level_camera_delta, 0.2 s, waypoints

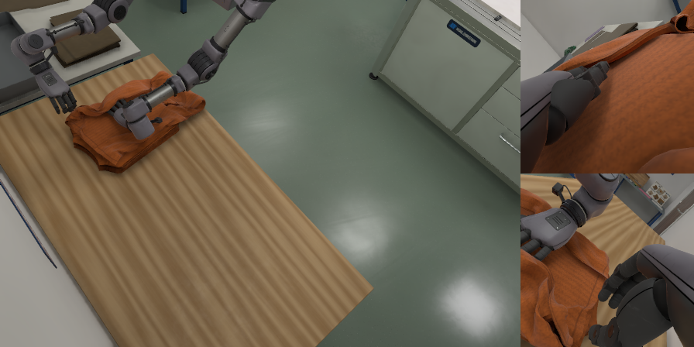R -508 1197 988, 8 99 -7, 75 -11 -65, 29, tips 15 25 125, 22 68 125, 5 69 125, -13 69 121, -33 69 110. L -317 1342 1046, -15 95 26, 61 30 -73, 30, tips 56 -104 74, 30 -143 97, 5 -153 102, -20 -145 97, -44 -122 85. Base. Camera 1362, 14 84 53, 99 -16 0

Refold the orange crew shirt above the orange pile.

R501505503500510500506t500497499i500503500m500503500r500503500l499503500 L500501500500500500499i500501500m500501502r500500500l500501500 B500500500
